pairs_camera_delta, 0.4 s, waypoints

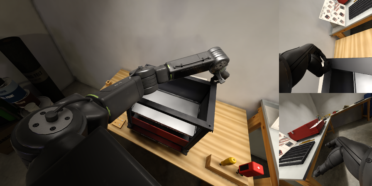R 595 549 340, 56 -25 79, 79 46 -41, 81, tips 13 -10 103, 18 85 105, 3 89 105, -11 90 102, -24 87 86. L 392 -51 609, 0 51 86, -97 20 -13, 0, tips 14 -33 90, 16 -44 92, 6 -36 62, -8 -34 55, -18 -32 50. Base. Head 41 49. Camera 856, 0 -66 -75

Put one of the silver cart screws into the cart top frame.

R: position x=+0 y=+0 z=+0 rotation rx=+0.0 ry=+0.1 rz=-0.1 thumb thumb_x=+1 thumb_y=+0 thumb_z=+0 index index_x=+0 index_y=+4 index_z=-1 middle middle_x=+0 middle_y=+1 middle_z=+0 ring ring_x=+0 ring_y=+0 ring_z=+1 little little_x=+0 little_y=+1 little_z=+0 | L: position x=+0 y=+0 z=+0 grip=+8 thumb thumb_x=+0 thumb_y=+9 thumb_z=+0 index index_x=-2 index_y=-10 index_z=+0 middle middle_x=+0 middle_y=+0 middle_z=+0 ring ring_x=+1 ring_y=+0 ring_z=+0 little little_x=+0 little_y=-1 little_z=+0 | base forward=+0 left=+0 turn_left=+0.0 | head pan=-0.2 tilt=+0.0
